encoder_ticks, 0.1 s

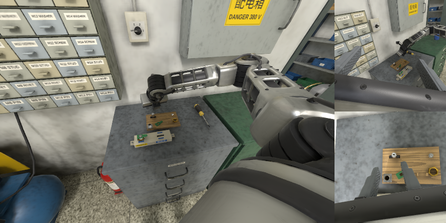R joints 91 56 -101 112 -128 72 80, 523 -267 150, 55 -16 -82, -27 -96 1, 42. L joints 39 55 27 117 -55 81 -32, 331 255 512, 39 -92 -7, -87 -34 -37, 110. Torso joints 465. Base. Head -37 40. Camera 108 -51 498, 61 -46 -64, -60 -80 0
3088,2684,897,3321,588,2869,2960,42,2490,2670,2350,3380,1425,2968,1683,110,465,0,0,2048,1627,2503

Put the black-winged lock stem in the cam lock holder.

3050,2634,865,3226,565,2832,3015,42,2491,2671,2349,3379,1425,2967,1683,110,465,0,0,2048,1628,2503
